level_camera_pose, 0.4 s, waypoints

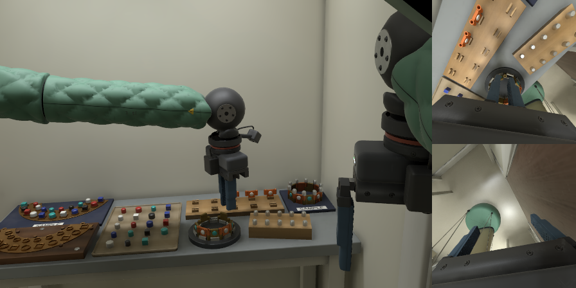R 180 238 332, 0 100 0, 97 0 -26, 110. L 6 373 767, 0 100 0, 43 0 -90, 16. Base. Camera 1256, -2 30 95, 100 6 0
R545560333500600500597500474110 L501593442500600500543500410016 B500500500

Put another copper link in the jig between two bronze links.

R545559333 L505595469500600500504500400016
